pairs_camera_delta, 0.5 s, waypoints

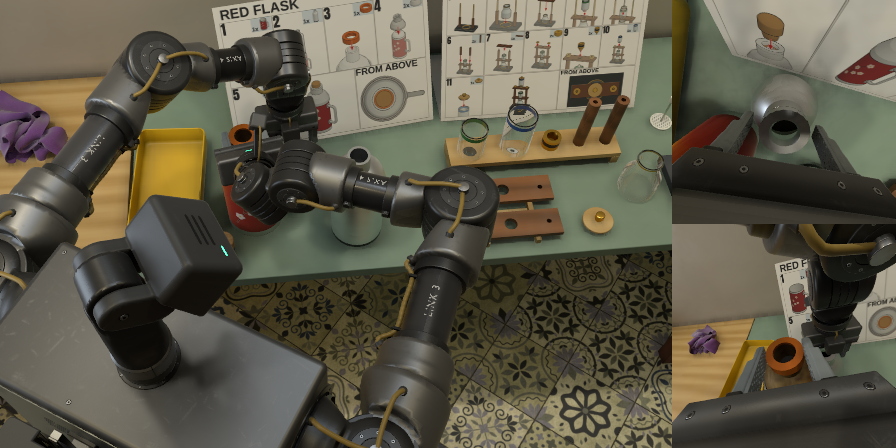R -159 -151 1350, -24 -51 83, 96 -23 14, 49. L -92 -148 1554, 0 53 85, 97 -21 13, 82. Base. Camera 1320, 0 -52 -85

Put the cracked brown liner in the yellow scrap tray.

R: position x=+11 y=-3 z=-30 rotation rx=-0.1 ry=-1.2 rz=-1.7 grip=-10 | L: position x=-3 y=-34 z=-54 rotation rx=+3.1 ry=+5.0 rz=+4.2 grip=-14 | base forward=+0 left=+0 turn_left=+0.0
